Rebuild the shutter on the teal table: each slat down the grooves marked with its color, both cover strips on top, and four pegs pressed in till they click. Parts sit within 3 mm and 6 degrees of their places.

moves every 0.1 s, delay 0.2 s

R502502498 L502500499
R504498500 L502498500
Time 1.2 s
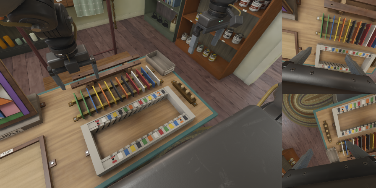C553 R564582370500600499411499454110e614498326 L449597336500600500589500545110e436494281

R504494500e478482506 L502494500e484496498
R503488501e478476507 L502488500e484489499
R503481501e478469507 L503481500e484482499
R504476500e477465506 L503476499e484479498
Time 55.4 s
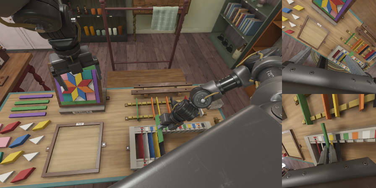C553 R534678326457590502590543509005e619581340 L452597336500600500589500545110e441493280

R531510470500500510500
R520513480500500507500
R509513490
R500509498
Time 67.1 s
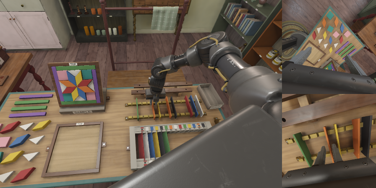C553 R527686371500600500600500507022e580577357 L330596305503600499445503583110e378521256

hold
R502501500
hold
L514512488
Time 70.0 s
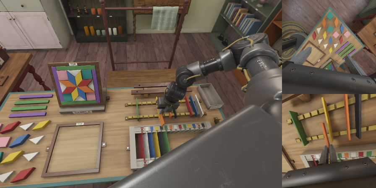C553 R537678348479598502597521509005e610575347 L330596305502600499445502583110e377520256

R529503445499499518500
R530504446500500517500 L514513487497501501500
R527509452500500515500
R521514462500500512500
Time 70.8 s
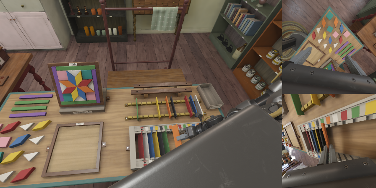C553 R556681312443582503582557511005e640577322 L330596305501600500445501583110e376520255

hold
R502504499499501500500
hold
hold
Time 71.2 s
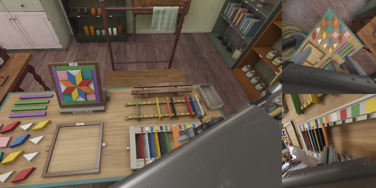C553 R556682312442582502581557512005e640578321 L330596305502600499444501583110e377520255

hold
R500508499
R500513497
R500514496497501500500 L515513487
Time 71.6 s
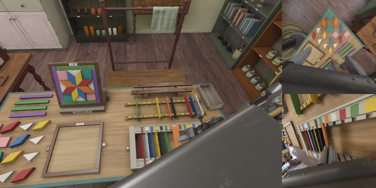C553 R556682312442582502581557511005e640578322 L330596305502600499444501583110e377520255

R499513497494502500500
R493518499493501499500e476515520
R487523500495499499500e470521522
R486524500e470523520
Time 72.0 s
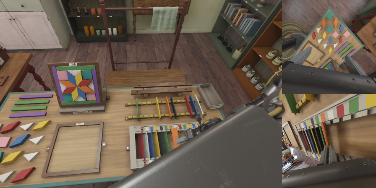C553 R555686311442582499582558507005e638581323 L330596305501600500444501583110e377520255

R488520500
R494513499
R499507499
hold
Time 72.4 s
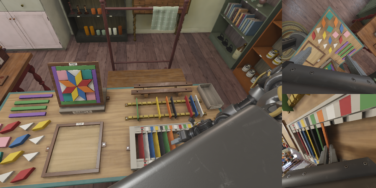C553 R550694311443582496582557506005e632588326 L330596305502600499444501583110e377520255

L515514487
hold
hold
L515513486496502500500
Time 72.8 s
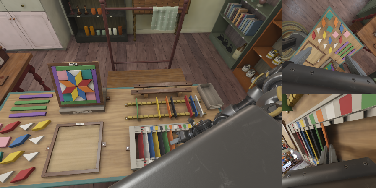C553 R550694311443582496582557506005e631589327 L330596305501600500444501583110e377520255

L515513486
R500504499499500501500
hold
hold
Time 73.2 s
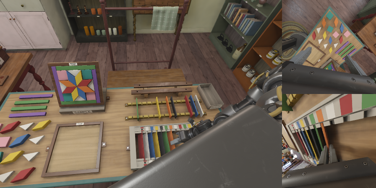C553 R550694311443582496582557507005e631589327 L330596305502600499445502584110e377520255

R501503500 L514513488
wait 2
R502503500500500500510
R501503500500500500507
hold
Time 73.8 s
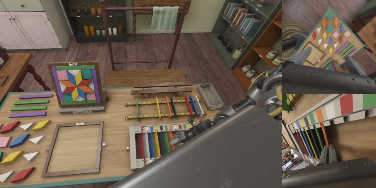C553 R550694311443582496582557506005e631589327 L330596305502600499445502584110e377520255

hold
R505496502
R512484506
R516476519
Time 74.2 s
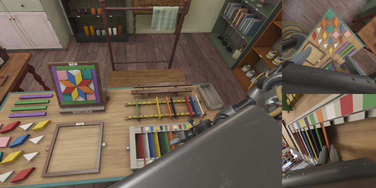C553 R550694311443582496582557507012e631589327 L330596305502600499445502584110e377520255

R513477536
R515486548500501496510
R525495551500501491500 L514513488496501501500
R535502548500500487500
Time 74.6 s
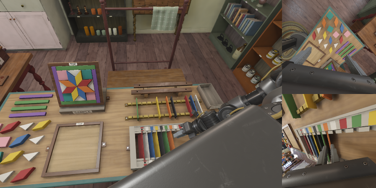C553 R554685321443582496582557507012e636579326 L330596305502600499445502584110e377520255

R541505547500500485500e486486519
R543506546501500484500
R543506545501500484500
R543506545501500485500
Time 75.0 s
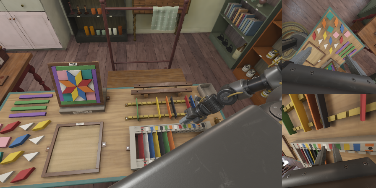C553 R568684340458591497591542507022e637572327 L330596305502600498445502584110e377520255

R542506545501501485500 L514513488
R542506545501501485500
R543506546501500484500
R541506543500500485500
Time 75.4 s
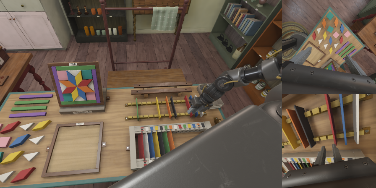C553 R585685357478598499597522507022e635570331 L330597305502600498445502584110e377520255

R537505540500500486500
R528505530500500490500e472498523
R516505519
R507505508
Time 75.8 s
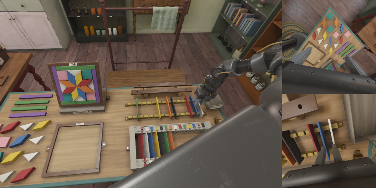C553 R601685374497600500600503508022e628571336 L330597305502600498445502584110e377520255

hold
hold
hold
L514513488
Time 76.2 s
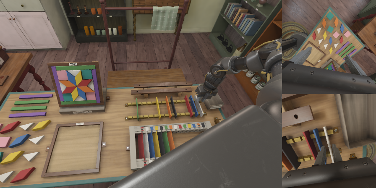C553 R604685377500600500600500508022e625571339 L330596305502600498445502584110e377520256

hold
hold
hold
R500504500
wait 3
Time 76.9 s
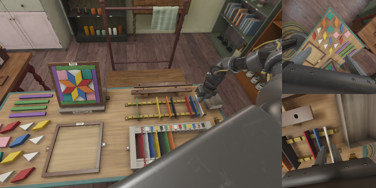C553 R603686377500600500600500508022e625571339 L330596305502600498445502584110e377520255

R501511496500501500500
R501518492
R501522492
R501520496
R500515499
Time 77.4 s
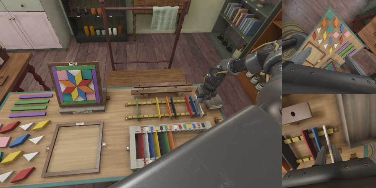C553 R604688375500600500600500507022e625572339 L330596305502600498445502584110e377520255

hold
hold
R501503500500500500478
hold
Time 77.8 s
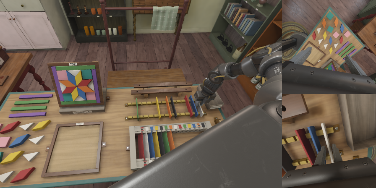C553 R603693374500600500600500507022e623576339 L330596305502600498445502584110e377520255

hold
hold
hold
hold
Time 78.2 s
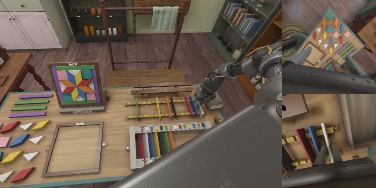C553 R604693374501600500600499508022e623575339 L330596305502600498445502584110e377520256

hold
hold
R500501500
R500488500
R499473498500500501500
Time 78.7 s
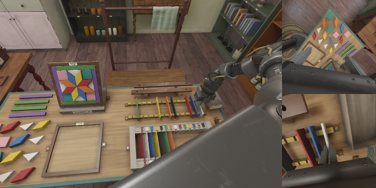C553 R604693374501600500600499508005e623575339 L330596305502600498445502584110e377520255

R492466488500500505500
R485470474500500508500
R476483461499500512500
R471495454500500514500 L515512487
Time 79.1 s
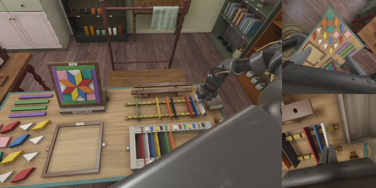C553 R602684372499600501600501508005e629569336 L330596305502600498445502584110e377520255

R468503450499500515500
R467504449500500516500
R467504449500499516500
R468504448500499516500e501502498
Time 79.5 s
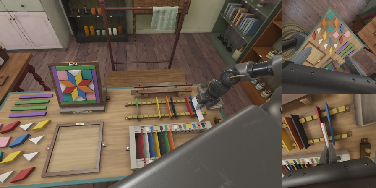C553 R591678356483599502598517508005e639565327 L330596305502600499445502584110e377520255

R467504448500500516500
R468503448499500515500
R468503448499500515500
R469504450500499515500
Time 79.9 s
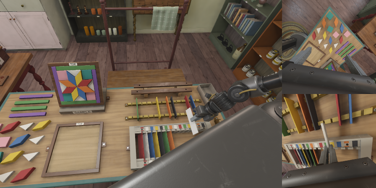C553 R578679337464593503593536510005e644565321 L330596305502600499445502584110e377520255

R473509456500500513500
R479514465500500511500
R488515480
R497513492
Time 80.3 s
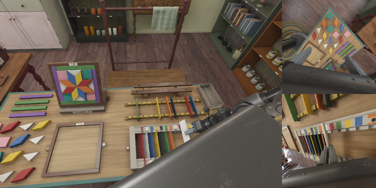C553 R566679318447585503585552511005e644570320 L330596305502600499445502584110e377520255

hold
hold
hold
hold
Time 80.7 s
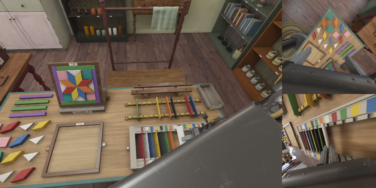C553 R563682313443582503582557511005e641575321 L330596305502600499445502584110e377520255

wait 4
R502508499
R502513498499500501500
R501515497496501501500
R499514497493502500500
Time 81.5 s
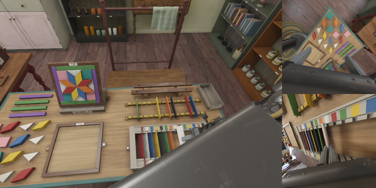C553 R563683313443582503582557511005e641576321 L330596305502600499445502584110e377520255

R493519498494501499500
R488524500496499499500
R486524500
R489521500
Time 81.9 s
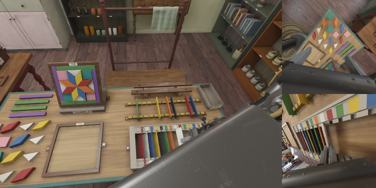C553 R562688312442582498581558506005e638579323 L330596305502600499445502584110e377520255

R494514499
R498507499
L515513486
hold
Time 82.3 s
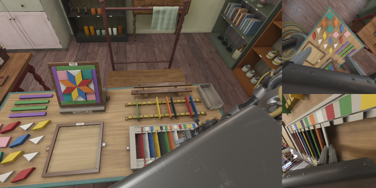C553 R557694312443582496582557506005e633586326 L330597305502600499445502583110e377520255

hold
R501503500499500500510
R501503500499500500507
hold
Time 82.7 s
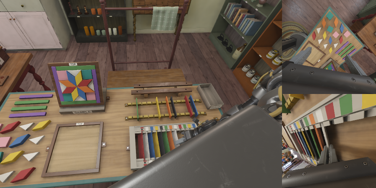C553 R557695312443582496582557506005e633586326 L330596305502600499445502583110e377520255

hold
hold
hold
R505497502 L515514487
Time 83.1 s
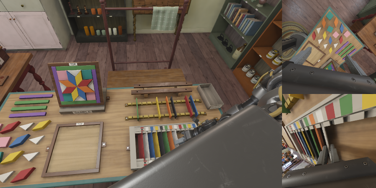C553 R557694312443582496582557506012e633586326 L330596305502600499445502583110e377520255

R512485506
R514477518
R510477535
R509486548500500497510
R514495555500500490500
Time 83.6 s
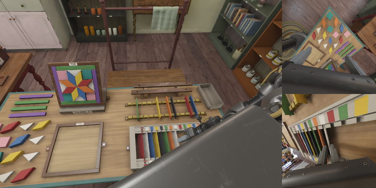C553 R560689315443582496582557506012e637580324 L330597305502600499445502583110e377520255

R521502555501500484500
R525505555501501481500
R527506554501501481500
R528506554501500481500
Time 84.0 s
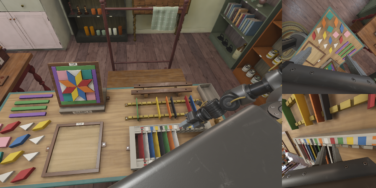C553 R565684334453588497588547507022e638572327 L330597305502600499445502583110e377520255

R529506554501500481500e462498535
R527506554501500481500e458498536
R526505553502500481500e455499536
R523505547501500483500e456500532
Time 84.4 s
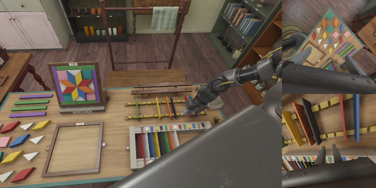C553 R576685355476597498597524507022e631571334 L330596305501600499445502583110e377520255

R518504534501500488500e460500528
R511504521e469499521
R505504509500500498500e478499514
hold
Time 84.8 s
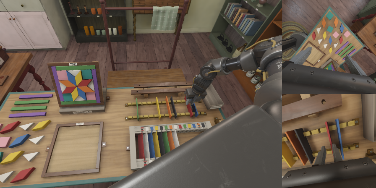C553 R586685373498600500600502508022e621571342 L330597305502600499445502583110e377520255

hold
hold
hold
hold
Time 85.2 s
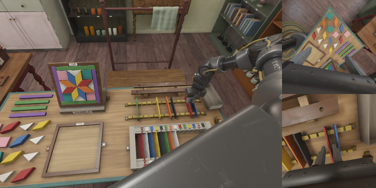C553 R587686376500600500600500508022e619572343 L330597305501600499445502583110e376520255

hold
hold
R500503500
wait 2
R501510495
R501517491
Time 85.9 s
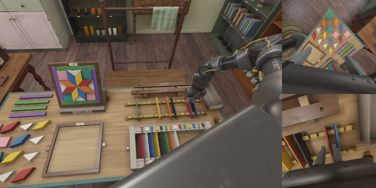C553 R586686376500600500600500508022e619572343 L330597305502600499445502583110e376520255

R501522491
R501521496
R501514499
hold
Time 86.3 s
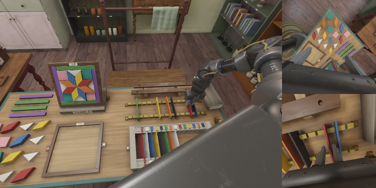C553 R586690373500600500600500508022e618574343 L330597305502600499445502583110e377520255

hold
R501503499500501500478
hold
hold
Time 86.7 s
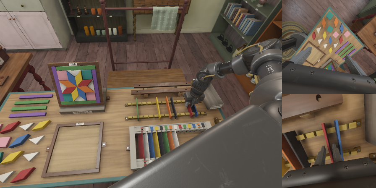C553 R586693373500600500600500508022e617576343 L330597305502600499445502583110e377520255

hold
hold
hold
R500500500
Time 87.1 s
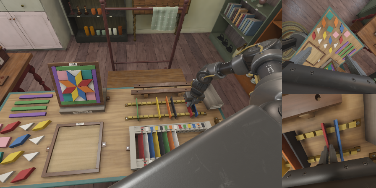C553 R587693373500600500600500507005e617576343 L330597305502600499445502583110e377520255

R500487500
R500472498500500501500
R497466486500500505500
R493470471500499509500
R489484455500499513500
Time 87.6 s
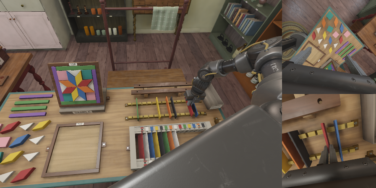C553 R586688372500600501600500507005e620572342 L330597305502600499445502583110e377520255

R487495446500499516500
R486503442499500518500
R485504441499500519500
R484504441500499519500
